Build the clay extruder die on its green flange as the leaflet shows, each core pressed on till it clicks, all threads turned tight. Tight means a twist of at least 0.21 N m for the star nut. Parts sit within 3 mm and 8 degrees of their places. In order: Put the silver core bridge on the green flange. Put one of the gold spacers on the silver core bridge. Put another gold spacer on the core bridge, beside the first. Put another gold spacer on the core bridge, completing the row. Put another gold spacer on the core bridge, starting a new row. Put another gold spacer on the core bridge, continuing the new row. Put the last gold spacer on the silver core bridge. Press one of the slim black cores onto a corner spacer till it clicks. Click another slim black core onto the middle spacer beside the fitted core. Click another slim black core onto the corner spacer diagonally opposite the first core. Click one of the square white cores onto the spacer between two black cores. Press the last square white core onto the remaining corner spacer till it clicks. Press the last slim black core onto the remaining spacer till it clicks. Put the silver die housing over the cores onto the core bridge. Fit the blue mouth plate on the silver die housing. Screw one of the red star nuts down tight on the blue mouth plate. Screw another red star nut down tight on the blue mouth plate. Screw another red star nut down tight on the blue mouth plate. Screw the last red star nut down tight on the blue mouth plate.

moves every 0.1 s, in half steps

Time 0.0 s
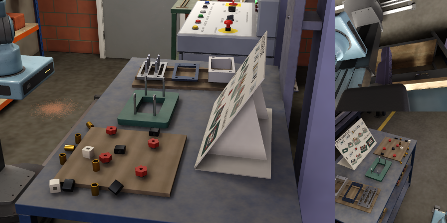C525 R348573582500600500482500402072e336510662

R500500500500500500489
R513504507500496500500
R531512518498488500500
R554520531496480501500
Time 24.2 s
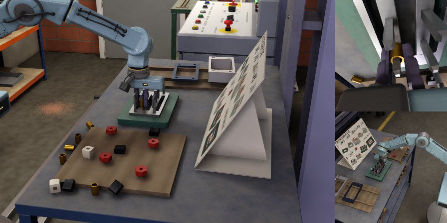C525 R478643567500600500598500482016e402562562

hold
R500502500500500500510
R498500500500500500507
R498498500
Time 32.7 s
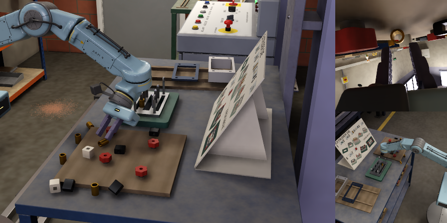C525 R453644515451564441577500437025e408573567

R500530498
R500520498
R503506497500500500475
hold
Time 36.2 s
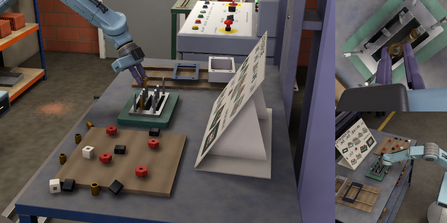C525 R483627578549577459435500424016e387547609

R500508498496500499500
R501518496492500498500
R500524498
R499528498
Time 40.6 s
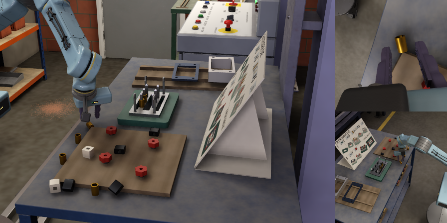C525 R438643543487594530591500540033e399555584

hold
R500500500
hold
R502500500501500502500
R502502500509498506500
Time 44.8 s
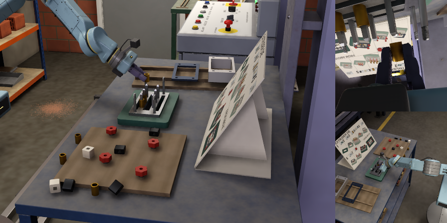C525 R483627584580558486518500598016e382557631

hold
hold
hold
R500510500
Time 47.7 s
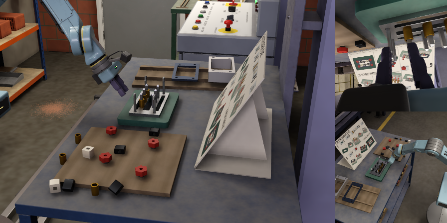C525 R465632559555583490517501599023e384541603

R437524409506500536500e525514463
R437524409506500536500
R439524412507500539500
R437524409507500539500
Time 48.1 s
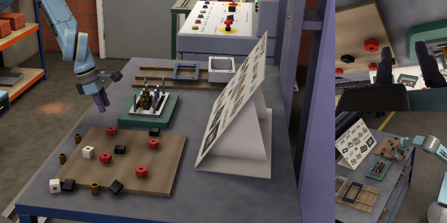C525 R451637539530595495517500599033e389544594

R439522412506500536500
R440520414504500534500
R451518429503500530500
R463514448503500521500
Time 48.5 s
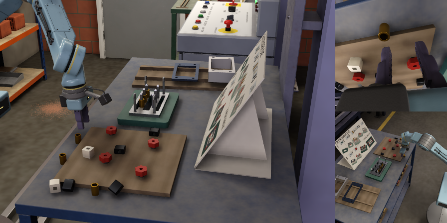C525 R439641522505600499517500599033e396550582

R480508473503500513500
hold
R500500500
hold
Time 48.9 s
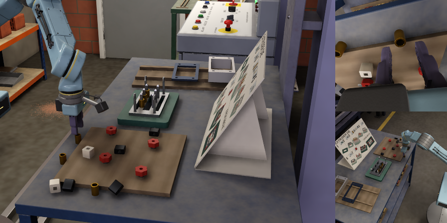C525 R436642518500600500517500599033e397551579

hold
hold
R501518502500500500493
R501534504
R499540504
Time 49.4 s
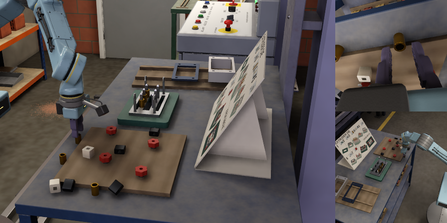C525 R436646519500600500517500599026e398553579

R500536502
R500524502
R501508502
hold
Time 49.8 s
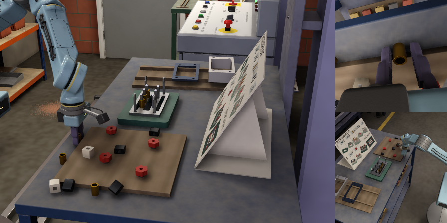C525 R436651519500600500517500599026e400556579

R501498502500500500474
hold
hold
hold
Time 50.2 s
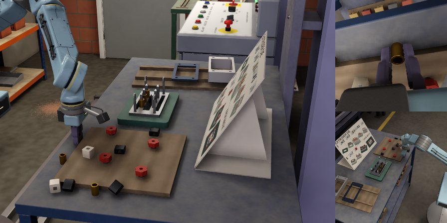C525 R436650519500600500517500599017e400556579

hold
hold
hold
hold
R500496500
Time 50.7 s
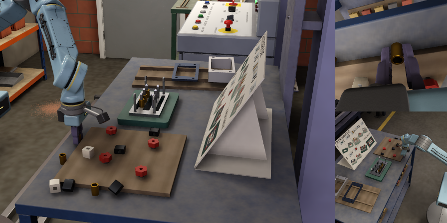C525 R436650519500600500517500599016e400556579

R501476502
R507456506
R527446525500492500500
R554448543500484500500
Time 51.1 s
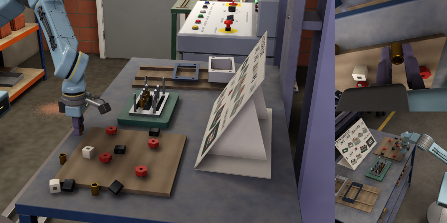C525 R439643522500600500514500599016e398552581

R571452558500480500500
R576460563500480500500
R579466566500478500500
R582468569500478500500
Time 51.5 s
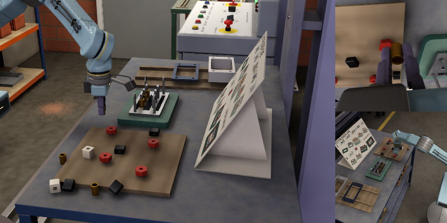C525 R455633535500600500499500600016e398554586

R581468566500478500500
R581466566500478500500
R580466564500478498500
R578470563500478498500
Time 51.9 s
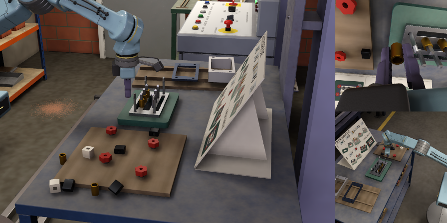C525 R473626549500600500482500598016e402560587

R569480555500480500500
R561492547500484500500
R552500541500486498500
R538518531500490498500
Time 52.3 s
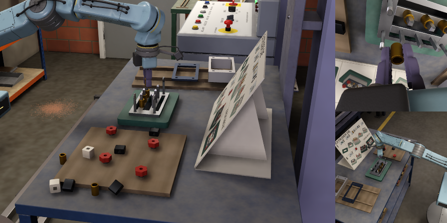C525 R487623560500600500470500595016e408573583

R523534518500494500500
R511528507
hold
hold
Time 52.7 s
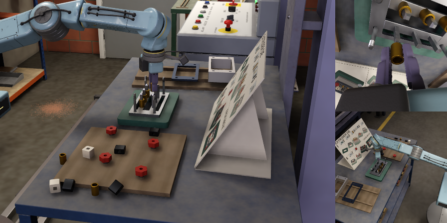C525 R490628563499600500467500594016e410579581

hold
hold
R500510502
R499520504
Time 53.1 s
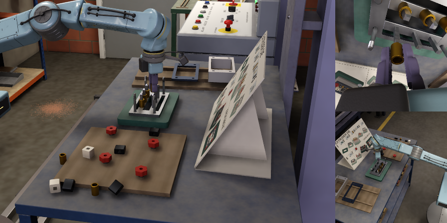C525 R490630563500600500467500594016e410578582

R499526504
R500528502
R498538500
R500546500
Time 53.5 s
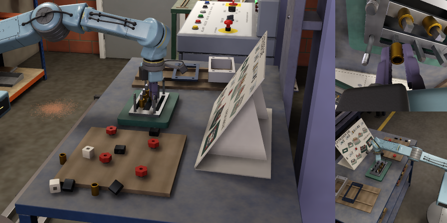C525 R490637563499600500467500594016e411580584

R500542500
R500534500
R500520500
hold
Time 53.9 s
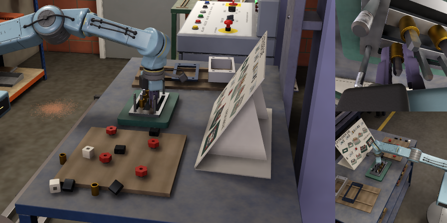C525 R490643563500600500467500594016e411582585

hold
R500502500500500500510
R500500498500500500507
hold
hold
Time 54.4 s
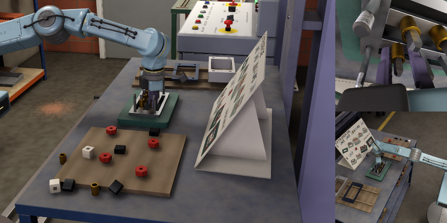C525 R490643563499600500467500594023e411582584

hold
R502496499
R500484498
R500468498
R499446498
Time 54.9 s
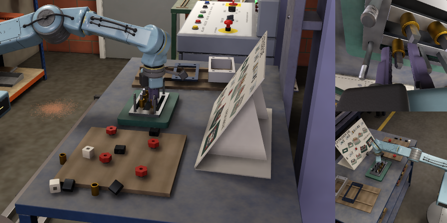C525 R490639563500600500467500594023e411581584

R498428491500498500500
R492428471498490500500
R485444441496478499500
R478474419494470501500
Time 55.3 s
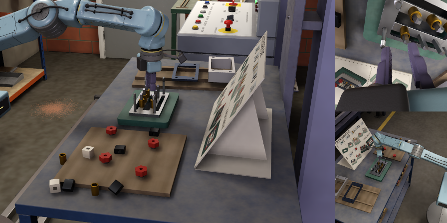C525 R488625556500600499459501591023e409575579

R475498406494466501500
R474514401491464502500
R474520399491464502500
R474520399491464502500
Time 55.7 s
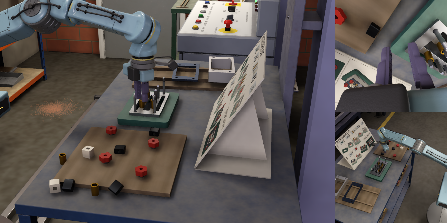C525 R482627535500600493437506577023e407570572

R472520399493462503500
R474520399493462503500
R474520399491464502500
R474520401491466504500
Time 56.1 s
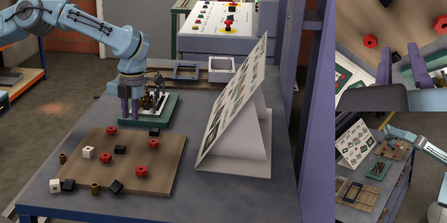C525 R476631513501599487417508556023e406570561

R474520401491464504500
R474520399491464504510
R474518399492464506500
R474518401492464506500
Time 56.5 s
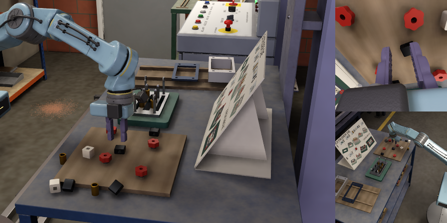C525 R470635491501598482405507530031e404573548

R474520399492466506500
R474518401490466506500
R475520404490466506500
R478516417492470506500
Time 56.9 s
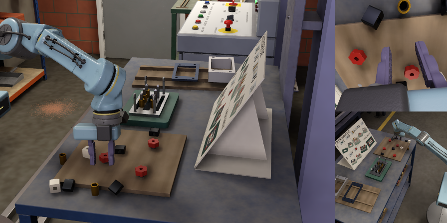C525 R464639470502597476400503504033e401580534

R483514434495478505500
R491508461497486503500
R496502483
hold
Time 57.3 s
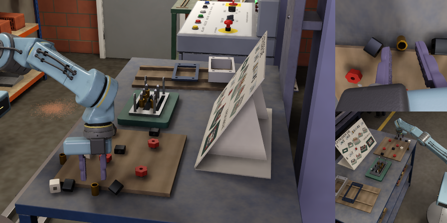C525 R462642460502597474400500492033e399587526

hold
R500504500490500500500
R498508501480500497492
R497512503472500497500
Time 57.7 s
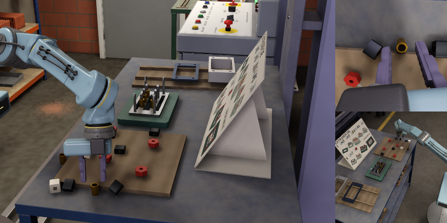C525 R461643460503594467400500492033e400582531

R496518501468500497500e525472568
R498528501478500497500e520492548
R498530501
R494522499
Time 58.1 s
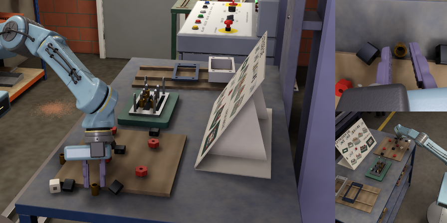C525 R461648460504588453400500492025e403579540

R496510501
R498500501
hold
R500500500500500502475
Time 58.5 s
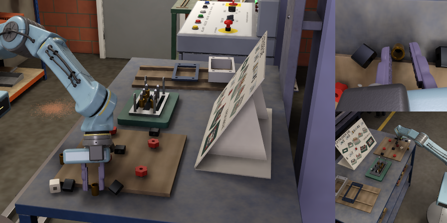C525 R460649460504588453400500492025e403579540

hold
hold
hold
hold
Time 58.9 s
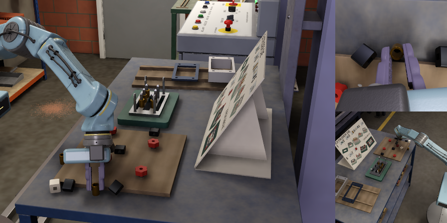C525 R460649460503588453400500492016e403580540

hold
hold
R500498500
R500494500
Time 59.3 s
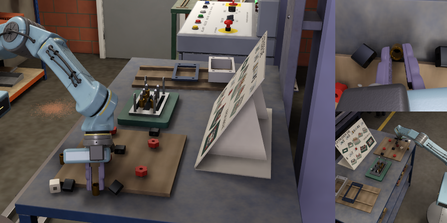C525 R460649460503588453400500492016e403580540

R500476500
R501456506
R508450535502492500500
R518456570504482501500
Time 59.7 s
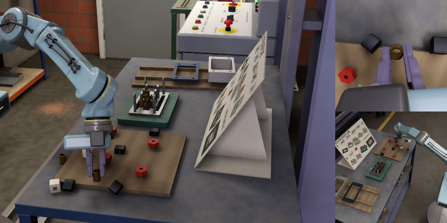C525 R461640465505589454401500488016e402574543

R525466594506476501500
R527474603505474503500
R529480605503472503500
R528480607504472501500
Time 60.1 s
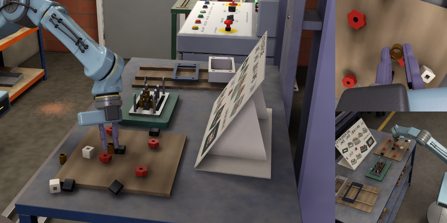C525 R468635488513590459405499468016e401562555

R528480609504472501500
R528480609504472501500
R530480608502472500500
R528478607502472500500
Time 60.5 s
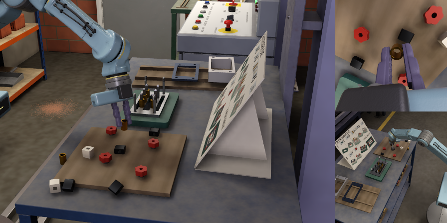C525 R474630511521591464414499449016e398554567

R528480607502472499500
R528480607500472498500
R529480605500472498500
R530478608500472498500
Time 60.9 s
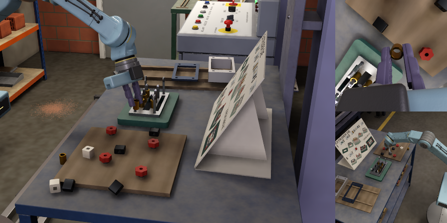C525 R481626534529591470427501432016e395549577

R528478607499472498500
R528480609497472497500
R528480609499472498500
R528482607499472496500
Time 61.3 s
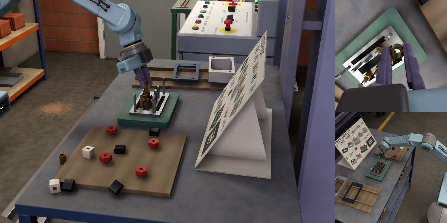C525 R487621558536590476443501418016e393547586

R527492603497472495500
R527506597497476495500
R519526568497484497500
R510538535499490498500
